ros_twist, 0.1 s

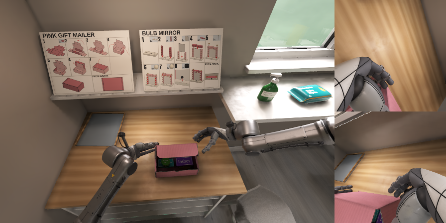R 549 -145 940, -40 72 -57, 91 22 -36, 84, tips 10 1 134, 25 101 136, 6 101 136, -11 102 131. L 557 90 906, 43 -88 -19, -38 -37 85, 64, tips 12 -10 134, 25 -90 135, 7 -91 135, -11 -91 131. Base. Head 2 45. Camera 136 1 1574, 71 3 -71, 4 -100 0

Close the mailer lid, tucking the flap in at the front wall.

right_twist: {linear: {x: 0.016, y: 0.064, z: 0.034}, angular: {x: -0.01, y: 0.57, z: 0.21}}
right_gripper: {position: 0.084}
right_thumb: {thumb_x: 0.000, thumb_y: 0.000, thumb_z: 0.000}
right_index: {index_x: 0.000, index_y: 0.000, index_z: 0.000}
right_middle: {middle_x: 0.000, middle_y: 0.000, middle_z: 0.000}
right_ring: {ring_x: 0.000, ring_y: 0.000, ring_z: 0.000}
left_twist: {linear: {x: 0.001, y: -0.004, z: 0.000}, angular: {x: 0.00, y: 0.00, z: 0.00}}
left_gripper: {position: 0.064}
left_thumb: {thumb_x: 0.000, thumb_y: 0.000, thumb_z: 0.000}
left_index: {index_x: 0.000, index_y: 0.000, index_z: 0.000}
left_middle: {middle_x: 0.000, middle_y: 0.000, middle_z: 0.000}
left_ring: {ring_x: 0.000, ring_y: 0.000, ring_z: 0.000}
cmd_vel: {linear: {x: 0.001, y: 0.000}, angular: {z: 0.01}}
head: {pan: 0.00, tilt: 0.00}
